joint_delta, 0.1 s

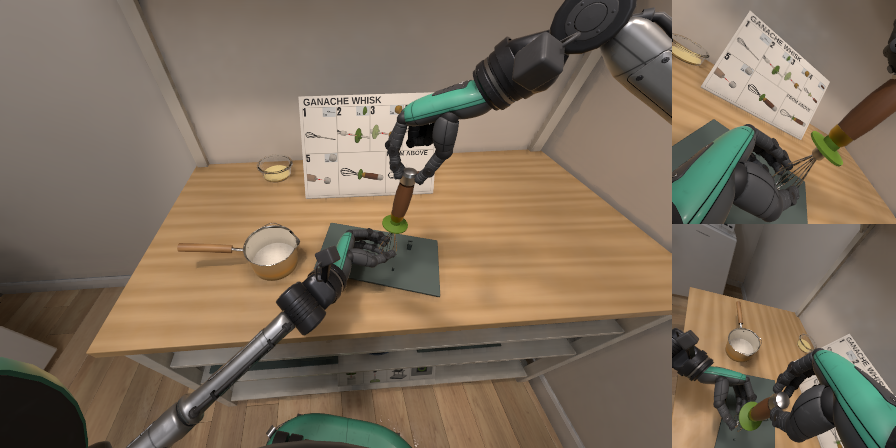R joints 80 44 -56 108 93 -77 -1, 455 -50 301, -5 8 -100, 45 89 5, 17, tips 14 30 124, 24 60 126, 6 63 126, -10 43 56, -22 42 51. L joints -1 20 -35 120 -13 -28 108, 454 -37 118, 39 -89 -26, -92 -40 1, 21, tips 15 -27 124, 21 -61 125, 4 -63 126, -13 -55 121, -28 -59 109. Torso joints 285. Base. Head 9 41. Camera 119 13 521, 69 11 -72, 15 -99 -1

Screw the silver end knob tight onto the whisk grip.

R514493490503481487518485t503519495i498491497m499491497r500500500l500500500 L500501500502501499500485t502475491i499513496m500516491r500498501l500500500 B500500500
